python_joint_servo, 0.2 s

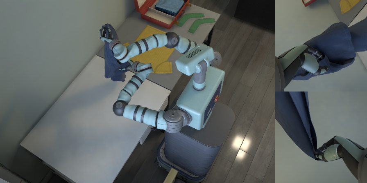R joints 140 12 -101 48 77 -98 5, 599 25 812, 50 -81 31, 86 45 -24, 0, tips 14 36 104, 18 45 106, 2 40 103. L joints 86 35 -66 114 53 -119 57, 546 38 492, 71 56 -42, -66 75 -12, 20, tips 13 -23 104, 18 -55 105, 4 -56 105. Torso joints 273. Base. Camera -186 842 1955, 31 -41 -86, -85 -53 -6
right.servo_j([2.446, 0.205, -1.765, 0.842, 1.350, -1.715, 0.086])
right.gripper.move(0.000)
right.move_thumb(0.014, 0.036, 0.104)
right.move_index(0.018, 0.045, 0.106)
right.move_middle(0.002, 0.040, 0.103)
left.servo_j([1.496, 0.611, -1.150, 1.987, 0.932, -2.076, 1.003])
left.gripper.move(0.020)
left.move_thumb(0.013, -0.023, 0.104)
left.move_index(0.018, -0.055, 0.105)
left.move_middle(0.004, -0.056, 0.105)
torso.move(0.273)
base.move(0.000, 0.000, 0.000)

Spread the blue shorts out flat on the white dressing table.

right.servo_j([2.447, 0.205, -1.765, 0.843, 1.350, -1.716, 0.085])
right.move_thumb(0.018, 0.067, 0.086)
right.move_index(0.015, 0.019, 0.093)
right.move_middle(0.004, 0.034, 0.100)
left.servo_j([1.492, 0.620, -1.153, 1.986, 0.920, -2.057, 0.995])
left.move_index(0.018, -0.056, 0.105)
left.move_middle(0.004, -0.055, 0.105)
